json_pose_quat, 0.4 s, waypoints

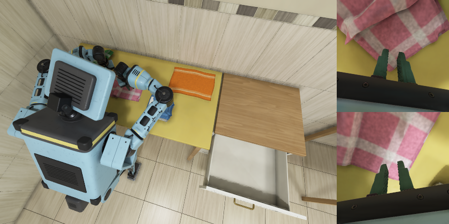R 506 -84 898, 9 0 -100, 63 -78 6, 20. L 566 104 895, -3 0 -100, -63 78 2, 18. Base. Camera -12 -512 1787, 41 12 -90, 27 -96 -1
{"right": {"position": [0.506, -0.084, 0.898], "rotation": [0.014, 0.942, 0.333, 0.043], "gripper": 0.020}, "left": {"position": [0.566, 0.104, 0.895], "rotation": [0.014, 0.335, -0.942, -0.003], "gripper": 0.018}, "base": [0.000, 0.000, 0.000]}

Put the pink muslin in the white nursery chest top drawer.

{"right": {"position": [0.538, -0.114, 0.879], "rotation": [0.002, 0.889, 0.457, -0.002], "gripper": 0.014}, "left": {"position": [0.534, 0.131, 0.877], "rotation": [0.007, 0.460, -0.888, -0.003], "gripper": 0.014}}
